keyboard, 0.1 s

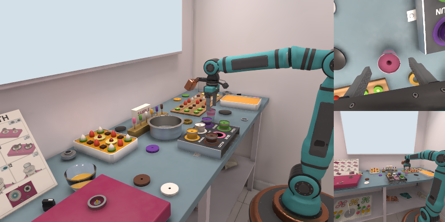R 245 425 1269, 0 100 0, -53 0 -85, 82. Base. Camera 524, -1 33 94, 100 2 0

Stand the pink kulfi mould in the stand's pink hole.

> f7
